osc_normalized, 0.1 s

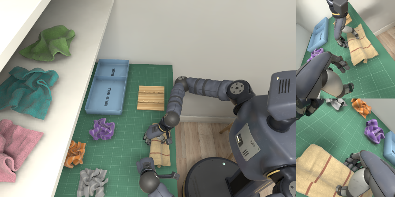R 473 -161 813, -17 3 -98, 97 -16 -18, 54, tips 15 12 124, 21 81 125, 4 82 125, -13 82 122, -28 84 109. L 530 16 878, 0 0 -100, -1 100 0, 34, tips 15 -22 124, 24 -71 126, 6 -71 126, -10 -40 66, -21 -39 60. Base. Camera 581 355 1840, -8 -62 -78, -99 12 0

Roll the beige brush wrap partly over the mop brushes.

[-0.010, -0.024, 0.065, -0.004, -0.031, 0.025, -0.16, 0.000, 0.000, 0.000, 0.000, 0.000, 0.000, 0.000, 0.000, 0.000, 0.000, 0.000, 0.000, 0.000, 0.000, 0.000, 0.000, 0.000, 0.000, 0.000, 0.000, 0.000, 0.28, 0.000, 0.000, 0.000, 0.000, 0.000, 0.000, 0.000, 0.000, 0.000, 0.000, 0.000, 0.000, 0.000, 0.000, 0.000, 0.000, 0.000, 0.000]
